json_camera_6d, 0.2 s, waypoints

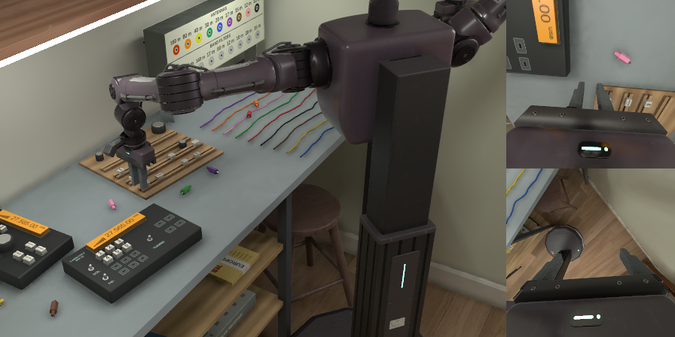R 603 -393 1930, 3 85 53, 95 -19 25, 110. L -314 39 1745, 2 85 53, -77 -32 55, 23. Base. Camera 1038, -3 -85 -53
{"right": {"position": [0.603, -0.393, 1.930], "rotation": [-0.311, -0.496, 0.811, 0.950, -0.186, 0.250], "gripper": 0.110}, "left": {"position": [-0.314, 0.039, 1.745], "rotation": [-0.640, 0.420, -0.644, -0.768, -0.322, 0.553], "gripper": 0.023}, "base": [0.000, 0.000, 0.000]}

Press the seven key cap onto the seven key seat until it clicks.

{"right": {"position": [0.603, -0.393, 1.930], "rotation": [-0.311, -0.497, 0.810, 0.950, -0.185, 0.251], "gripper": 0.110}, "left": {"position": [-0.315, 0.018, 1.791], "rotation": [-0.640, 0.420, -0.644, -0.768, -0.323, 0.552], "gripper": 0.023}, "base": [0.000, 0.000, 0.000]}
